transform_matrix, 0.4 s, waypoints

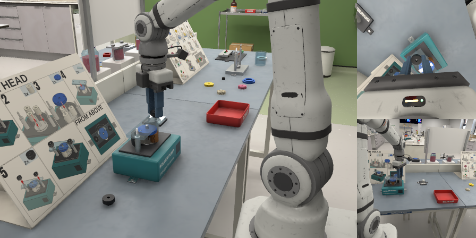R 428 -168 133, 0 0 -100, -81 59 0, 26. Camera 103 647 484, 28 -88 -39, -95 -30 -1
matrix: -0.593 -0.805 0.000 0.428 -0.805 0.593 -0.004 -0.168 0.004 -0.002 -1.000 0.133; gripper: 0.026

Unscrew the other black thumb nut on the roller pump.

matrix: 0.345 -0.938 -0.005 0.428 -0.938 -0.345 -0.006 -0.169 0.004 0.007 -1.000 0.133; gripper: 0.000
